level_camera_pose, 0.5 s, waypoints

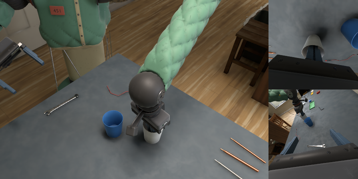R -331 502 533, 79 46 -41, -55 25 -79, 110. L 57 627 422, 13 98 12, -68 0 73, 3. Camera 679, 0 73 69, 100 0 0
R417626383579546459445525421110 L514657356513598512432500573003

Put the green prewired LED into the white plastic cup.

L515662356513598512432500573018
